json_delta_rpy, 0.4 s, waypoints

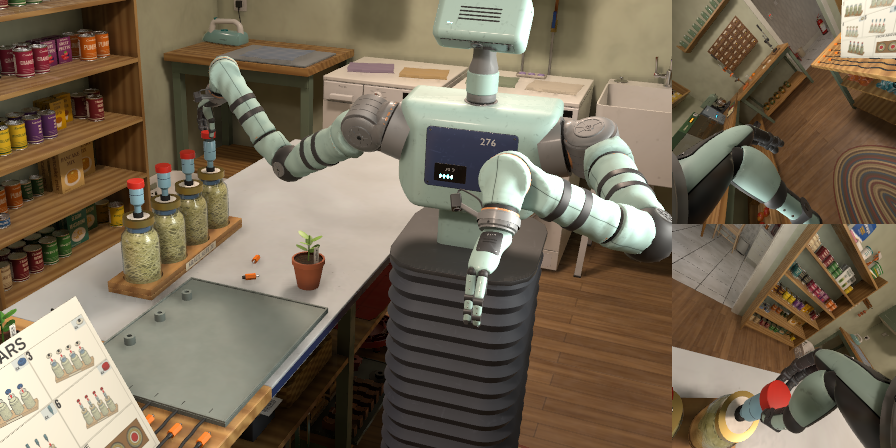R -190 -762 295, 1 0 -100, -62 -79 -1, 32, tips 13 16 105, 18 60 105, 3 61 105. L 553 109 322, 0 0 -100, -100 0 0, 81, tips 13 10 103, 18 -89 104, 3 -90 105. Base. Camera 1640 263 901, -87 -31 -39, -34 94 2

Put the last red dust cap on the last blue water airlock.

{"right": {"position": {"x": -3.7, "y": 0.7, "z": -4.5}, "rotation": {"roll": -0.1, "pitch": 0.6, "yaw": -0.5}, "grip": 0.22, "thumb": {"thumb_x": 0.0, "thumb_y": 8.0, "thumb_z": -1.0}, "index": {"index_x": -1.0, "index_y": -5.0, "index_z": -1.0}, "middle": {"middle_x": 0.3, "middle_y": -3.5, "middle_z": -0.9}}, "left": {"position": {"x": 0.7, "y": -0.1, "z": 0.1}, "rotation": {"roll": 0.0, "pitch": -0.1, "yaw": 0.0}}, "base": {"forward": 0.2, "left": 0.0, "turn_left": 0.0}}
